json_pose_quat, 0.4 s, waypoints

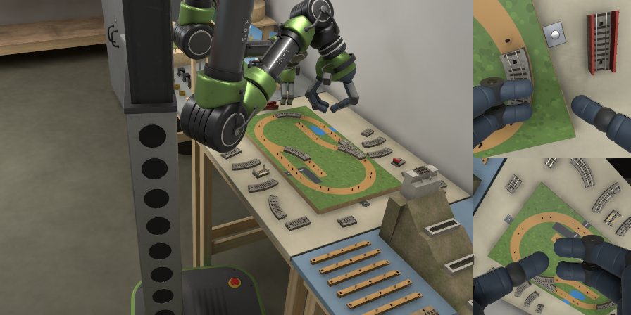R 305 -120 1127, 0 0 -100, -87 50 0, 5, tips 0 -11 129, 12 10 131, -12 10 131. L 342 365 907, 0 1 -100, 12 99 1, 32, tips 0 25 130, 12 -24 131, -12 -24 131. Base. Camera -113 -1082 1663, 17 82 -55, 98 -17 4
{"right": {"position": [0.305, -0.120, 1.127], "rotation": [0.002, -0.502, 0.865, -0.001], "gripper": 0.005, "thumb": [0.000, -0.011, 0.129], "index": [0.012, 0.010, 0.131], "middle": [-0.012, 0.010, 0.131]}, "left": {"position": [0.342, 0.365, 0.907], "rotation": [0.002, 0.062, 0.998, 0.003], "gripper": 0.032, "thumb": [0.000, 0.025, 0.130], "index": [0.012, -0.024, 0.131], "middle": [-0.012, -0.024, 0.131]}, "base": [0.000, 0.000, 0.000]}

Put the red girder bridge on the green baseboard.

{"right": {"position": [0.304, -0.120, 1.128], "thumb": [0.000, -0.012, 0.129], "index": [0.012, 0.010, 0.130], "middle": [-0.012, 0.010, 0.130]}, "left": {"position": [0.305, 0.419, 0.880], "rotation": [-0.002, -0.058, 0.998, -0.001], "index": [0.012, -0.024, 0.130]}}
